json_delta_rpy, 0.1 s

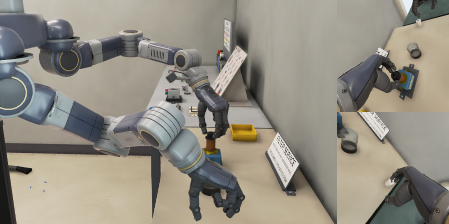R 504 -256 79, 0 0 -100, 97 26 0, 52, tips 15 13 124, 24 80 125, 6 80 125, -10 40 66, -21 39 60. L 546 112 123, -1 0 -100, -68 73 0, 31, tips 15 -24 124, 24 -70 125, 6 -70 126, -10 -41 66, -21 -39 60. Base. Camera 401 -905 491, 2 96 -28, 100 -2 -1

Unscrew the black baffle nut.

{"right": {"grip": 0.55}, "left": {"rotation": {"roll": 0.0, "pitch": -0.2, "yaw": -8.8}, "grip": 0.30, "thumb": {"thumb_x": 0.1, "thumb_y": -2.1, "thumb_z": 0.0}, "index": {"index_x": 0.0, "index_y": 2.5, "index_z": 0.4}, "middle": {"middle_x": 0.1, "middle_y": 3.4, "middle_z": 0.0}}}
